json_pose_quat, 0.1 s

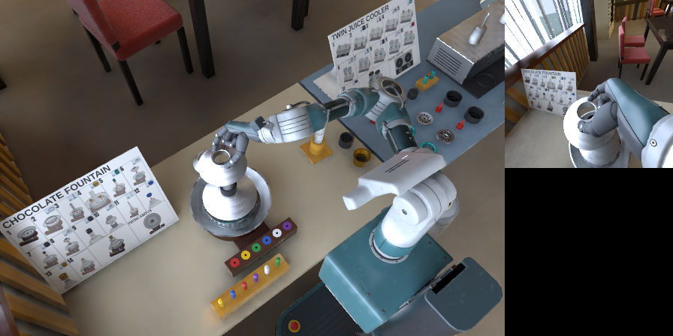R 489 122 356, 0 71 -71, 100 -1 0, 30, tips 15 15 124, 14 76 125, 7 45 63, -10 43 56, -22 42 51. Base. Camera -21 362 1222, 43 -28 -86, -59 -81 -3
{"arm": {"position": [0.489, 0.122, 0.356], "rotation": [0.270, -0.657, -0.650, -0.271], "gripper": 0.030, "thumb": [0.015, 0.015, 0.124], "index": [0.014, 0.076, 0.125], "middle": [0.007, 0.045, 0.063], "ring": [-0.010, 0.043, 0.056], "little": [-0.022, 0.042, 0.051]}, "base": [0.000, 0.000, 0.000]}

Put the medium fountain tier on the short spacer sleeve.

{"arm": {"position": [0.492, 0.116, 0.344], "rotation": [0.271, -0.655, -0.652, -0.270], "gripper": 0.015, "thumb": [0.017, 0.039, 0.119], "index": [0.018, 0.052, 0.119], "middle": [0.007, 0.044, 0.063], "little": [-0.021, 0.041, 0.051]}}
